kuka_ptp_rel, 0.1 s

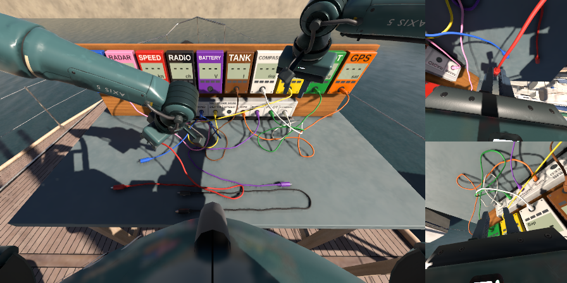R joints 123 41 -112 99 -91 85 -93, 533 -240 218, 35 -22 -91, 54 84 1, 31. L joints 117 21 -119 115 -95 94 -33, 433 165 115, 31 51 -80, -85 52 0, 13. Torso joints 362. Base. Head 0 46. Camera 110 0 441, 70 0 -72, 0 -100 0

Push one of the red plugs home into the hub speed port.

R: PTP_REL {A1 1.28, A2 2.82, A3 -0.37, A4 3.61, A5 1.89, A6 2.63, A7 7.35}
L: PTP_REL {A1 -0.03, A2 -2.06, A3 1.17, A4 -1.78, A5 -1.48, A6 -1.66, A7 -5.23}
L: GRIP(0.0)
